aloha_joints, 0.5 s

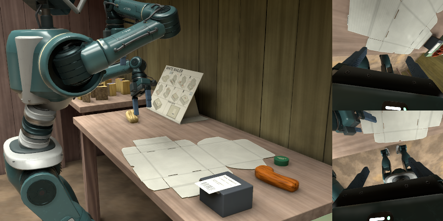R joints 111 4 -74 103 -65 101 -76, 284 53 398, 0 0 -100, 0 -100 0, 110. L joints 49 43 -48 104 90 -91 54, 420 136 174, -15 -48 -86, 11 -88 47, 110. Torso joints 428. Base. Camera -193 -1217 543, 46 85 -25, 88 -48 -1
[0.847, 0.758, -0.832, 1.816, 1.570, -1.580, 0.935, 1.00, 1.931, 0.078, -1.288, 1.805, -1.141, 1.771, -1.319, 1.00, 0.428, 0.000, 0.000, 0.000]

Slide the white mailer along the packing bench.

[1.154, 0.621, -1.213, 1.746, 1.521, -1.513, 0.993, 1.00, 1.931, 0.079, -1.288, 1.805, -1.141, 1.771, -1.319, 1.00, 0.428, 0.000, 0.000, 0.000]
